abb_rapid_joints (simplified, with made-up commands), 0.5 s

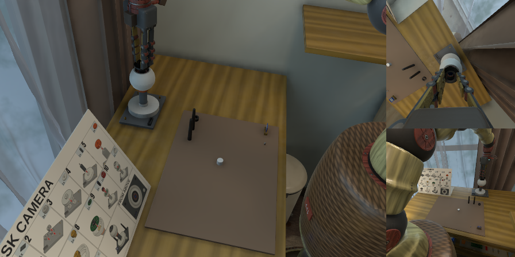R joints 31 45 20 50 0 64 -82, 698 -399 220, 0 0 -100, 77 -64 0, 32. Torso joints 272. Camera 541 537 829, -2 -72 -69, -100 -4 6
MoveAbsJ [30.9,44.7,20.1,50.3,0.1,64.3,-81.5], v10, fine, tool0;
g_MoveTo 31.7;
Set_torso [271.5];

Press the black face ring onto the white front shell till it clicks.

MoveAbsJ [30.9,45.0,20.1,50.2,0.1,64.1,-81.5], v10, fine, tool0;
g_MoveTo 20.1;
